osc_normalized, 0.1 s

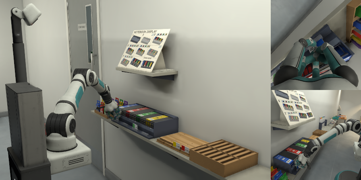R 647 522 40, 43 12 -89, 90 -6 43, 11, tips 0 -11 144, -14 4 118, 8 12 147, -8 12 147, 20 7 92. Base. Camera -347 -1274 637, 54 82 -19, 84 -55 -2

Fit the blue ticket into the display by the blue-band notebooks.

[0.002, -0.002, 0.007, 0.000, 0.000, 0.000, 0.78, 0.000, -0.056, 0.004, 0.000, 0.000, 0.000, 0.000, 0.000, 0.000, 0.014, -0.016, -0.007, 0.000, 0.000, 0.000, 0.000, 0.000, 0.000]
